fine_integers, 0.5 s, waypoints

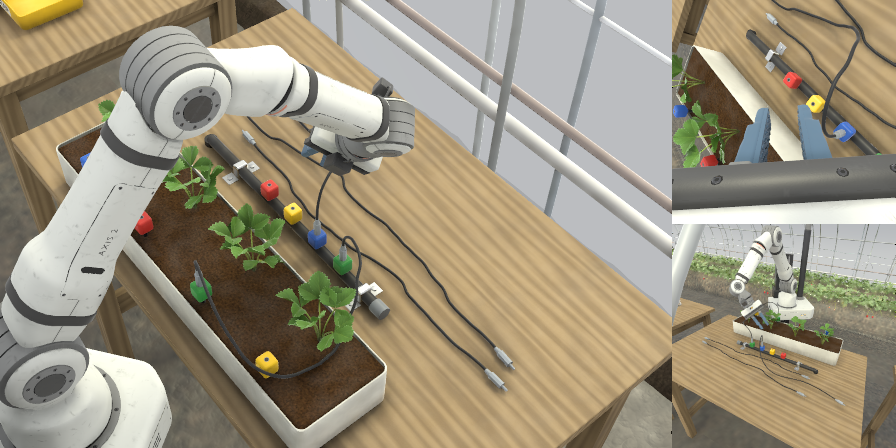R 545 -240 208, 37 55 -75, 14 -83 -54, 25. Base. Camera -438 -504 1252, 62 15 -77, 24 -97 1
54509,-23979,20837,-24888,-338,-5316,2523,0,0,0

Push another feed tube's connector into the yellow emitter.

58834,-20274,22857,-22736,6818,-3290,2523,-18,0,-1
